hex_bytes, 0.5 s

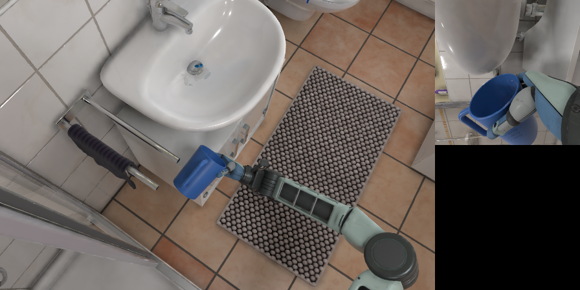R -8 1024 334, -78 -57 -26, -53 38 76, 81, tips 12 -12 102, 18 94 101, 4 93 104, -10 90 102, -23 89 84. Camera 1746, 2 93 36, 100 -2 0

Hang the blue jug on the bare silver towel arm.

7EF81680C81180081306B80D8007FF8008008007EE7F5801800800800800800800
